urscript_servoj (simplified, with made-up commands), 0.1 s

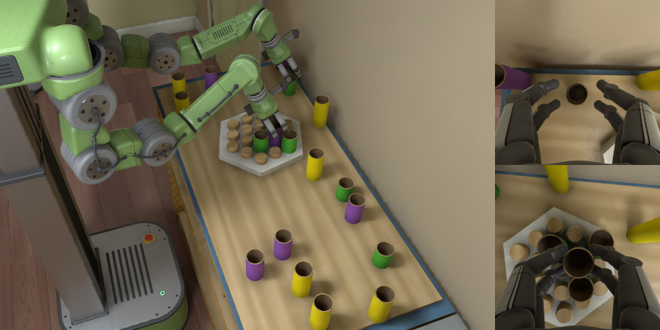R joints -19 -9 68 53 137 111 -115, 588 -51 106, 38 1 -92, 11 -99 3, 32, tips 19 -22 146, 18 26 146, -18 27 146, -18 -25 146. L joints -1 24 36 47 151 95 -117, 735 189 103, 47 0 -88, 1 -100 0, 56, tips 19 36 147, 18 -36 147, -18 -36 146, -18 36 146. Torso joints 669. Base. Camera 146 -1099 1165, 22 64 -74, 95 -32 0
right: servoj([-0.3370, -0.1521, 1.1903, 0.9320, 2.3990, 1.9359, -2.0033])
right: rq_move(190)
right: set_thumb([0.019, -0.022, 0.146])
right: set_index([0.018, 0.026, 0.146])
right: set_middle([-0.018, 0.027, 0.146])
right: set_ring([-0.018, -0.025, 0.146])
left: servoj([-0.0178, 0.4215, 0.6314, 0.8248, 2.6273, 1.6639, -2.0473])
left: rq_move(142)
left: set_thumb([0.019, 0.036, 0.147])
left: set_index([0.018, -0.036, 0.147])
left: set_middle([-0.018, -0.036, 0.146])
left: set_ring([-0.018, 0.036, 0.146])
set_torso([0.669])
set_base([0.000, 0.000, 0.0000])

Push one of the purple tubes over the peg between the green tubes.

right: servoj([-0.3368, -0.1429, 1.2363, 0.9208, 2.3659, 1.9978, -2.0417])
right: rq_move(142)
right: set_thumb([0.018, -0.036, 0.146])
right: set_index([0.018, 0.037, 0.146])
right: set_middle([-0.018, 0.039, 0.146])
right: set_ring([-0.018, -0.038, 0.146])
left: rq_move(140)
left: set_index([0.018, -0.037, 0.147])
left: set_ring([-0.018, 0.035, 0.146])
set_base([0.000, 0.000, -0.0003])
